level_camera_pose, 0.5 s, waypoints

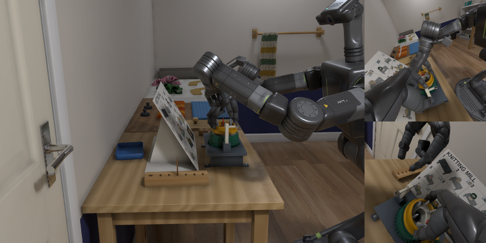R 154 361 1267, -2 100 -2, -93 -3 -35, 78, tips 15 1 124, 23 94 126, 6 94 125, -10 43 56, -22 42 51. L 155 281 1143, 37 92 9, 4 8 -100, 13, tips 15 -27 124, 16 -67 126, 7 -43 74, -10 -40 66, -22 -39 60. Base. Camera 498, -1 26 96, 100 2 0
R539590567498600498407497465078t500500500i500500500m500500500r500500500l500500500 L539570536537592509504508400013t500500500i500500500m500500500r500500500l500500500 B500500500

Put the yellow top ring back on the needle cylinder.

R539596567498600499407498465063t503543494i499479500m500479497r500499500 Lm500500499l501500500
